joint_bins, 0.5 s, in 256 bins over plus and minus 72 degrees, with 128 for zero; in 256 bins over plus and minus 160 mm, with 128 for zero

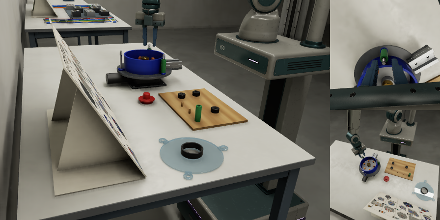R joints 29 30 1 121 -1 28 -85, 431 -206 137, 0 0 -100, -84 55 0, 27. Torso joints 612. Base. Camera 897 981 431, -38 -82 -42, -92 40 4

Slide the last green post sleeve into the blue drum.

102 113 124 136 131 135 169 62 128 128 128 128
